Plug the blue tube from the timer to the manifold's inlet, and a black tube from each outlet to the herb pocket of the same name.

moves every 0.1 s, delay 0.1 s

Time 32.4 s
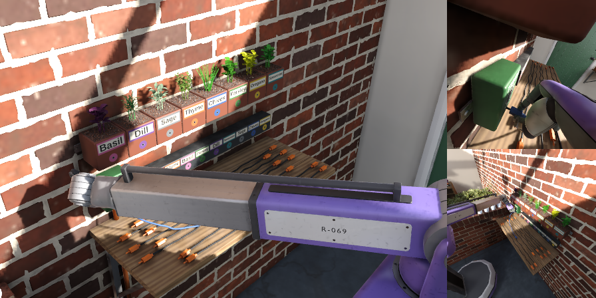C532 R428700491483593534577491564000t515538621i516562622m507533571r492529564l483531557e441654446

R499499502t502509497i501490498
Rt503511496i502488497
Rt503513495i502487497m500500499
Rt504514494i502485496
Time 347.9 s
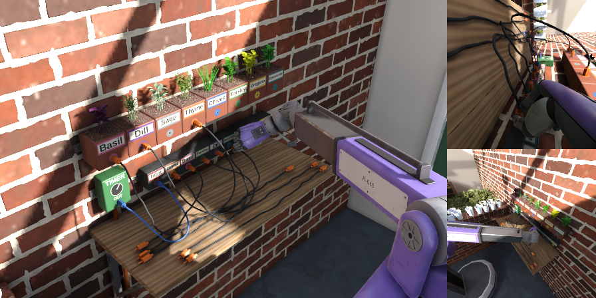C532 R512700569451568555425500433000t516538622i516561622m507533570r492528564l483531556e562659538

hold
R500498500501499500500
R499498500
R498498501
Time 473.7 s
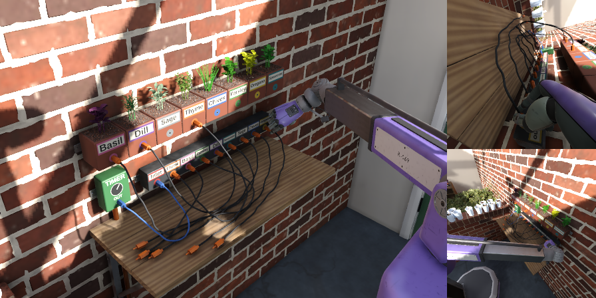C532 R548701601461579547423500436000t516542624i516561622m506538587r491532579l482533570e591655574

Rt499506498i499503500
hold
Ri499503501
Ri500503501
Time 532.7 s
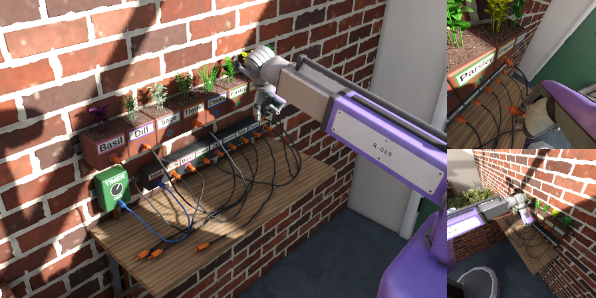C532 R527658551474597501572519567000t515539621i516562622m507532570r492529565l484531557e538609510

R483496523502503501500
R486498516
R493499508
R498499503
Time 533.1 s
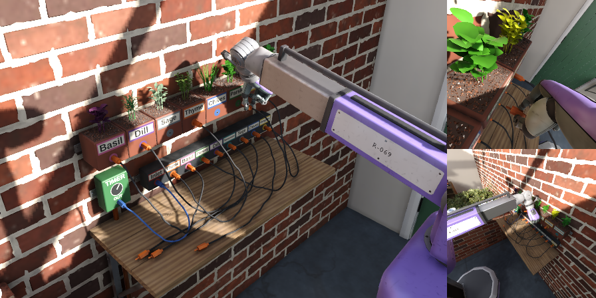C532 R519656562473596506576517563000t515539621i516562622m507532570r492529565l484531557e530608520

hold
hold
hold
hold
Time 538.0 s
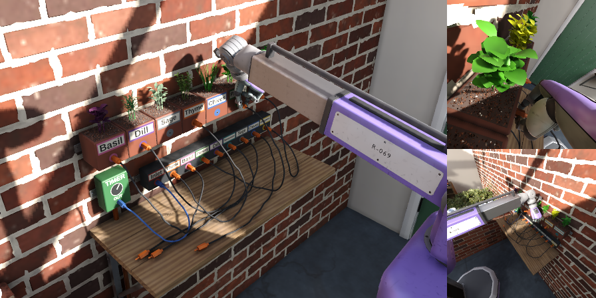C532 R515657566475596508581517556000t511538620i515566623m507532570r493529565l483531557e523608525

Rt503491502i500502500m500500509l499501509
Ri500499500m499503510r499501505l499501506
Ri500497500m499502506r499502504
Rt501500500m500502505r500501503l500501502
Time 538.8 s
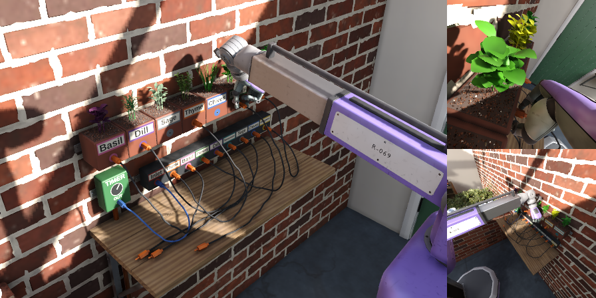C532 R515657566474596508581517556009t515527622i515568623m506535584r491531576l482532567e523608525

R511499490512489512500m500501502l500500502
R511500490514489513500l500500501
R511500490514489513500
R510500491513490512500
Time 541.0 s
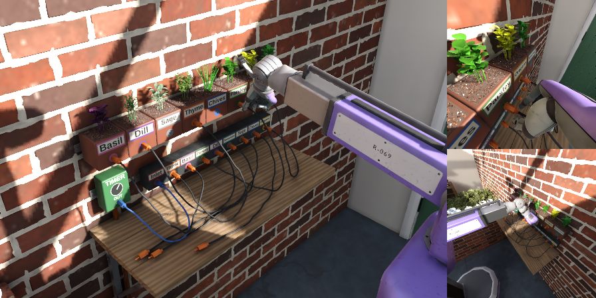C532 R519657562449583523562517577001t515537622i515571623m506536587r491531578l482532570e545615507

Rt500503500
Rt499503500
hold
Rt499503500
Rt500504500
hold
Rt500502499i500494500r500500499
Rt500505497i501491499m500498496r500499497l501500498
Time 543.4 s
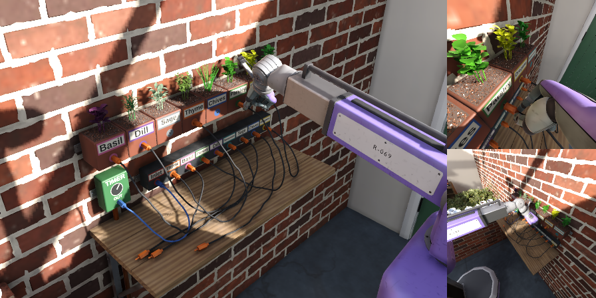C532 R519657562449583523562517577000t515543621i516561622m506536583r492530573l484531564e545615508

Rt502516493i502487496m501499496r500499496l500499496
Rt502520492i502484496m500499496r500499496
R498499502t503522490i503482494m500499496r500499496l500500497
R497499503t503523489i503480493m500499496r500499496
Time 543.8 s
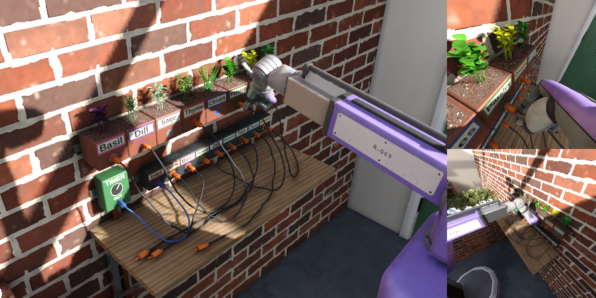C532 R519657562449583523562517577000t515543622i516560622m506536581r492528569l483530559e545615508

R497500504t504524489i504479493m500499496r500500496
R497500503m500499496l500501499
Rm500499496
Rt504521490i500481493m500499496r500501498
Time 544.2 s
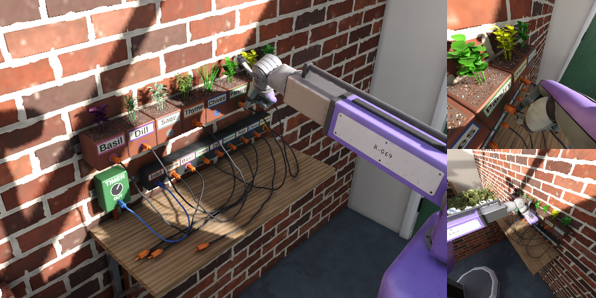C532 R519657562449583523562517576000t515545622i520560622m506537579r492528565l483531557e544615508

Rt502515494i497487496l501500502
Rt501509497i496493498m501498499r500501500l501500504
Rm501498501r499501503l500500506
Rm501497501r499501504l500500506
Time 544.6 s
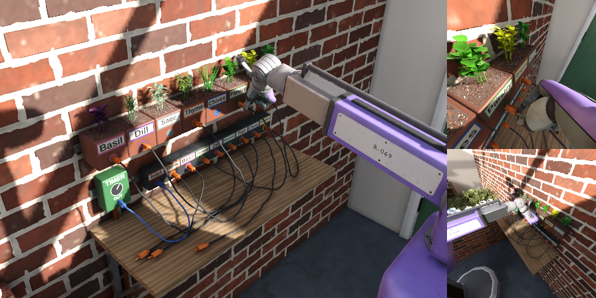C532 R518657562449583523562517576000t513544622i516561622m506537578r492529566l483531558e544615508

Rt503512495i501492498
R496500502t502513495i501491498
R494501503t502515494i502489497m500498499
R493501504t502513495i502490498r500500498l501500501
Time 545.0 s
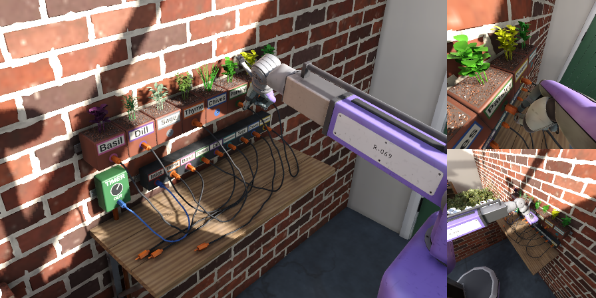C532 R518657562449583523562517576000t515543623i516561622m506536579r492530570l483531562e544615508

R491501505t501510496i501493498r500500499
R490501506t502511496i501492498m501498500l500500502
R489501507
R488502507501499501500t502513495i502490498
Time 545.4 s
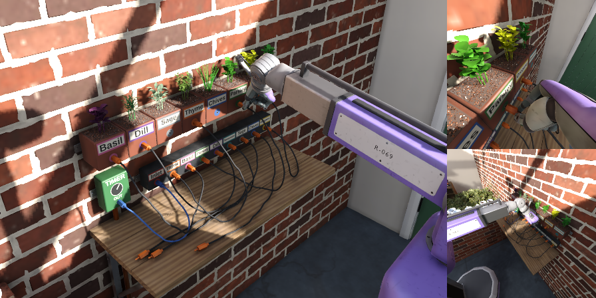C532 R518656563450583523563517576000t514544622i516561622m506535579r492530571l483531563e543615509

Rt502514494i502489497m500498499l501500500
Rt502515494i502487497r500500498
Rt502516493i502486496m500498498r500500497l501500499
Rt502517493i502485496
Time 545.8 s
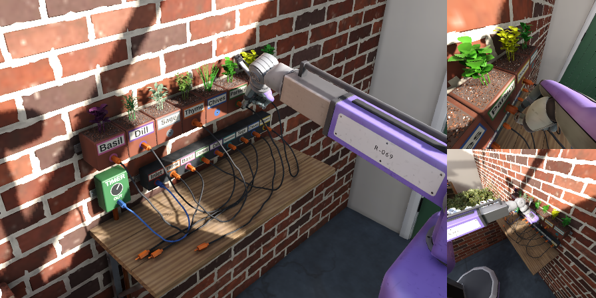C532 R517656563450583523563517576000t515544622i516561622m506535578r492530570l483531563e542615510

Rt502518492i503484495m501498497r500500496l501500499
Rt502519491i503482495l501500499
Rt502520490i503481494r500500496l501500499
Rt503522490i504480494m501499497l501500499
R491503505t503523489i504479493m501499496r500500496l501500499
R490504506
Rt503524487i503478492r499499497l501500499
R490504505
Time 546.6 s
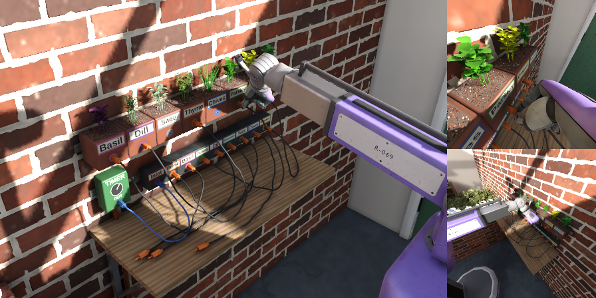C532 R517656563450583523563517576000t516545622i517561622m506535577r492530565l483530559e542615510

R495503502
R500502498t503524488m500499496r500500498l500501499
R502501496
R504500495t502520490i503482494m500499497
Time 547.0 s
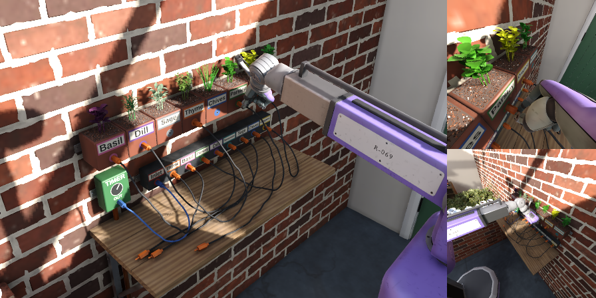C532 R517656563449583524563517576000t516545622i516561622m506536577r492529564l483530557e543615509

Rt501511494i502487496m500499501r500500503l501500503
Rt499495498i500497499m500500508r500499506l501499507
R502500498t498485500i499504500m500501507r499501508l500501509
Rt497483501i499505501m500500509r499501506l500501507
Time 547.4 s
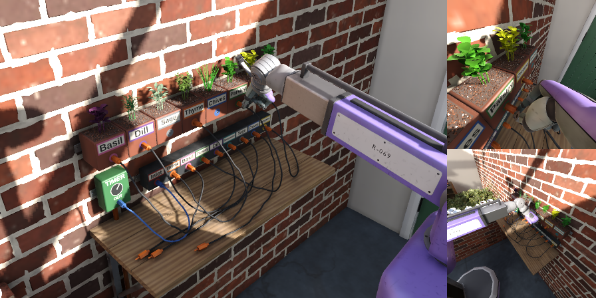C532 R517656563449583523562517577000t518545621i516561622m506535576r492529566l482531559e544615508

Rt498486501i499505501m500501506r499501504l500501504
R501499499t499494501m500501505r500501503l500501502
R504493498t500499500r500501503l500501502
R507484496i500499500r500501503l500501502
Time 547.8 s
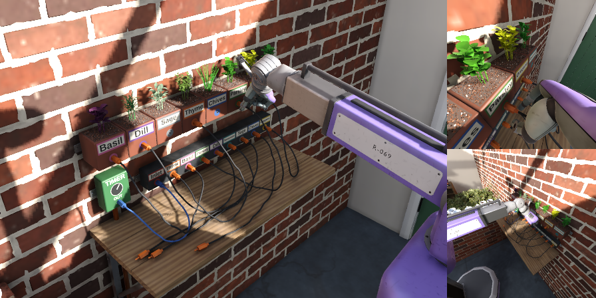C532 R518656562449583523562517577007t515529622i515566623m506536586r491530574l482531566e544615508

R511472491500499498500r500501503l500501502
R513464484500497495500l500500504
R510465472500493489500
R504472462500488484500
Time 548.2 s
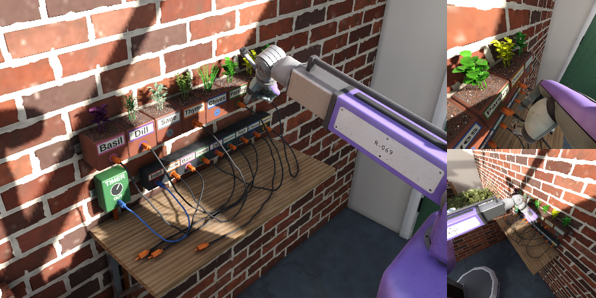C532 R520650560450584523562516577007t515530622i515566623m506537587r492531577l482532568e547608505

R494486455500485479500
R488498452500484476500
R482510452500483475500
R480517452500482475500
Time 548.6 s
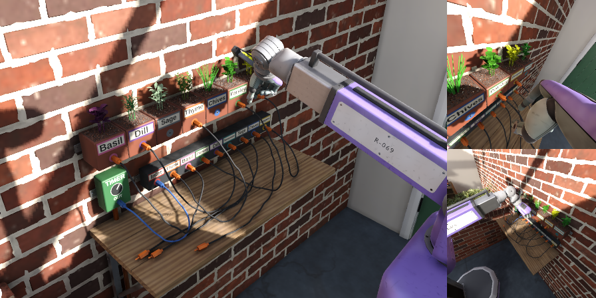C532 R521641543470594516549501587007t515530622i515566623m506537587r492532578l481532570e542601492

R478522454500482475500
R477525454500483475500
R475528454500483475500
R475529454500483476500
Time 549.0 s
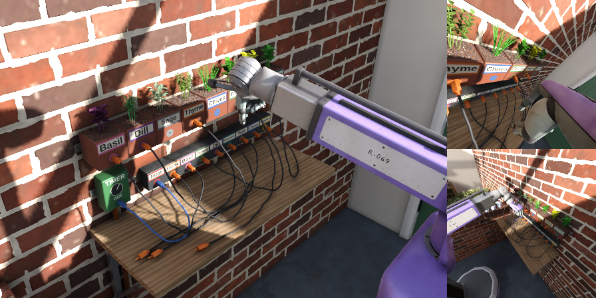C532 R513649525500599513525488596007t515530622i515566623m506537587r492532578l481532570e530608477

R475531454500483475500
R475532455500483476500
R475534455499483475500
R475535455499483476500
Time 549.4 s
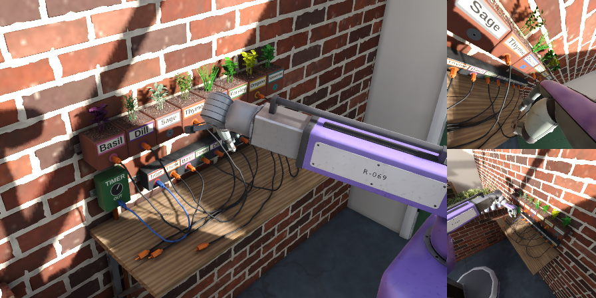C532 R504661507529594517498483599007t515530622i515566623m506537587r492532578l481532570e516620461

R476537455499484476500
R476540455500484476500
R476544455500483476500
R476548455499483477500
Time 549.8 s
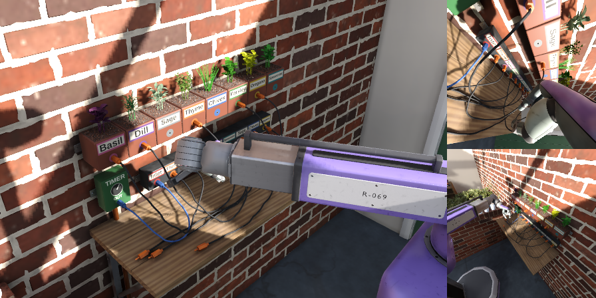C532 R495675490554580526472488595007t515530622i515566623m506537587r492532578l481532570e503635445

R479550460499485479500
R483550466499488482500
R489543477500492488500
R494534486499495493500
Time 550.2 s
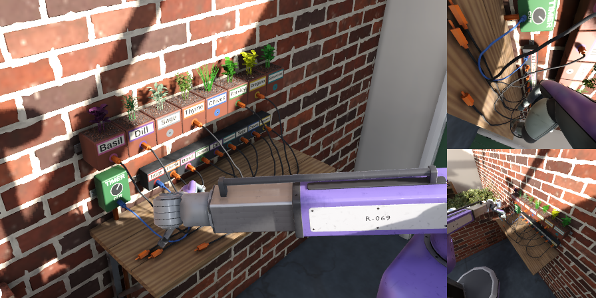C532 R487694475569561539451500587007t515530622i515566623m506537587r492532578l481532570e493655429

R497525494
R499519498499499499500
R501510500
hold
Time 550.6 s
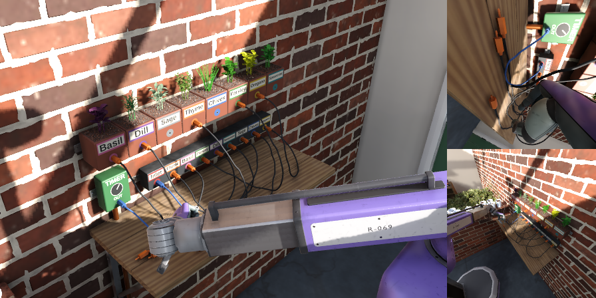C532 R485705471571557542447504585007t515530622i515566623m506537587r492532578l481532570e490666425

R501499500
hold
hold
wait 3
R501515501500499501500
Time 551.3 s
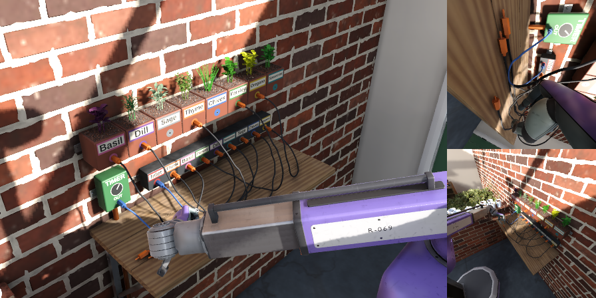C532 R485706471571557542447504585007t515530622i515566623m506537587r492532578l481532570e490667425

R501529501
R500532501
R500523500500499500500
R501515500
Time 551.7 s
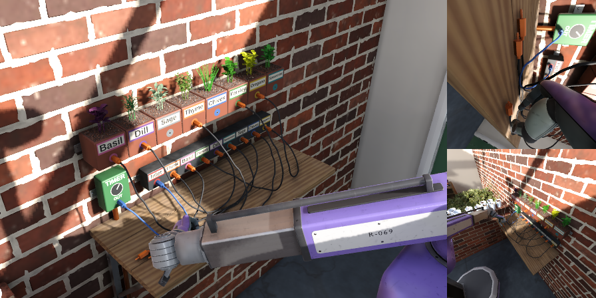C532 R484715471570557542446504584007t515530622i515566623m506537587r492532578l481532570e490674425

R501511500
R501506500
R501503500t500502500i500498500
Rt500505500i501495499
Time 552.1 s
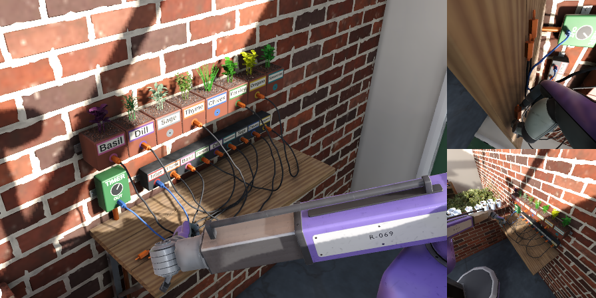C532 R485720471570557543446504584006t515530622i515566623m506537587r492532578l481532570e490678425

hold
Rt500505500
Rt500502500i499506501
Rt501504498i500502500m500499499l501500500
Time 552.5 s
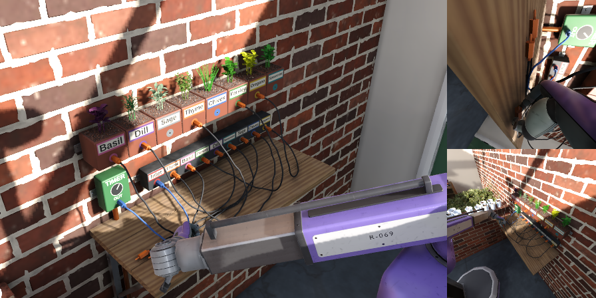C532 R485720471570557543446504584000t515534622i516562622m506537587r492532578l481532570e490678425

Rt501508497i500496499m500498496r500499496l502500497
Rt501509496i501491498l502499496
Rt501508497m500498496r500499496
Ri501492499m500498496r500499496l502499496
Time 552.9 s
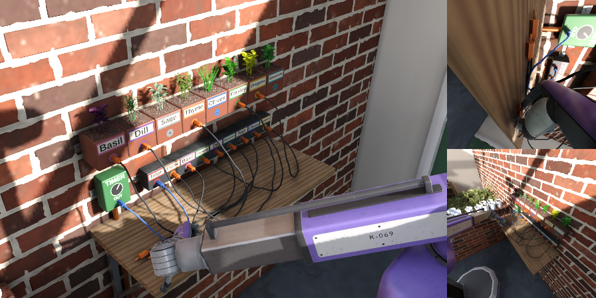C532 R485720471570557543446504584000t515538621i516563622m506535584r492531576l482532568e490678425

R501499501500500501500m500498496r500499496l501499496
R501497501496500506500m500499496r500499496
R502496502492500512500t501510497i502489498m500499496r500499496l501500496
R504494502487500519500t501512497m500499496r500499496
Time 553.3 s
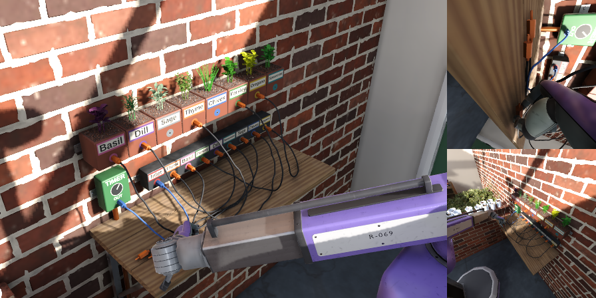C532 R484720471567562541445504584000t515537621i516562622m506533579r492530571l483530563e491678426

R504494503484499524500i502489497m501499496r500499496l501500497
R504494503481499528500t501514496i501488497m501499496r500499496l500500497
R505494505481499529500t502514495i502487497m500499496r500499496
R505495505480499529500m500500496r500500496
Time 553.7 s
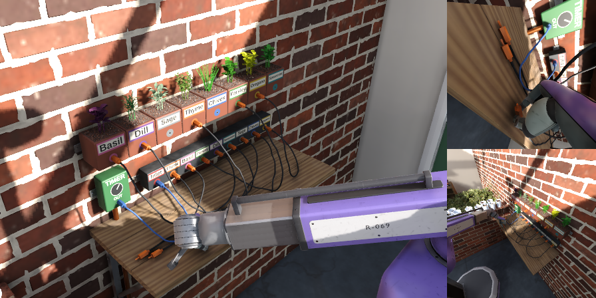C532 R485719472543586526444504582000t515538622i516562622m507532575r492528567l483530559e503667432

R506497504480499528500t502514494i502486496l501501499
R505499504480499528500
R506499504480499528500m500501498r499501498
R506500504479499528500
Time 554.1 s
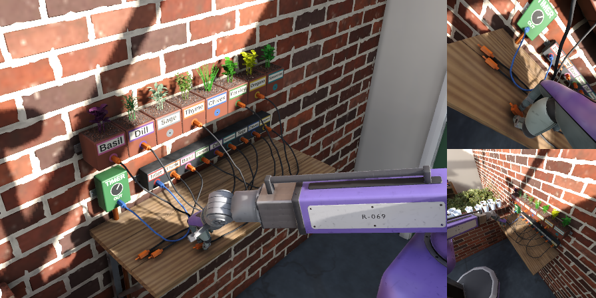C532 R485719472513599505441504581000t515538622i516562622m507532571r492529565l483531557e521661442

R506501504480499527500
R506502504481499525500
R505502504483500522500
R504502503485500519500
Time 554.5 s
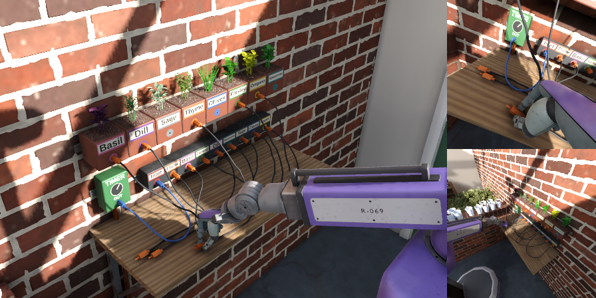C532 R485719472475594476439504579000t515538622i516562622m507533570r492529564l483531557e538663453

R504502503487500516500
R503502502489499515500
R503502502489499514500
R502502501490500512500
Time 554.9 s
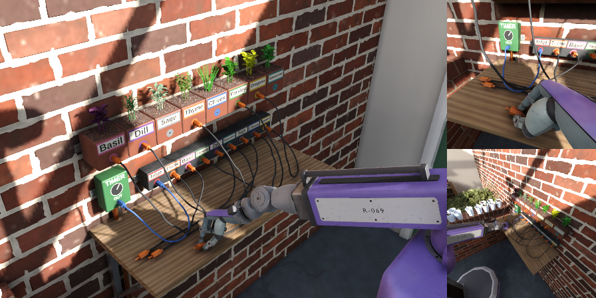C532 R486719473456581461438503578000t515539621i516562622m507533570r492529564l483531557e546669459

R502501501492500509500
R501498500496500505500
R500495500
R500491500
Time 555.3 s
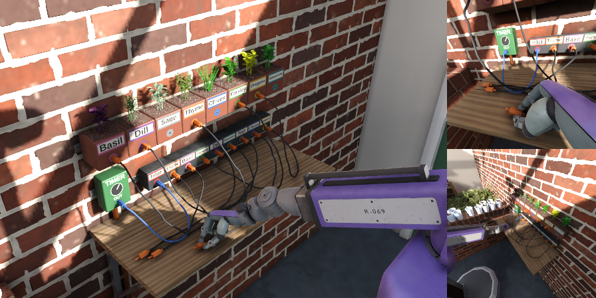C532 R486719473448572455437503578000t515539621i516562622m507533570r492529564l483531557e550674463

R500490501
R500492501
hold
R501498500
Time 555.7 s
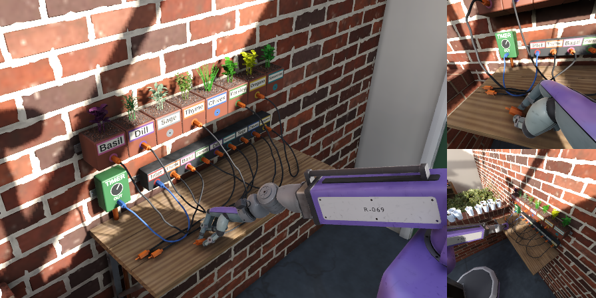C532 R486716473448572455437503578000t515539621i516562622m507533570r492529564l483531557e550671463

hold
hold
hold
hold
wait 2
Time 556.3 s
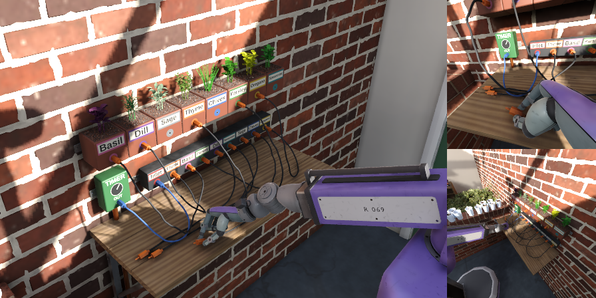C532 R486716473448572455437503578000t515539621i516562622m507533570r492529564l483531557e550671463

R501491503499500500500t502519492i503481494l500500501
R501481507i503480494
R501469518498501497500t502520492
R501461529496502494500l501500500
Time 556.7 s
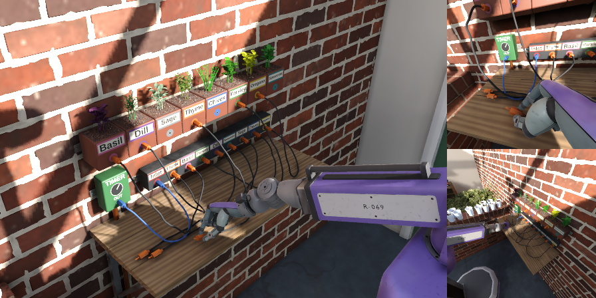C532 R486712475448572454437504578000t515539621i516562622m507533570r492529564l482531557e550668464

R504454539494507491500
R507449543494512489500
R512446535496519487500
R516445526499524486500
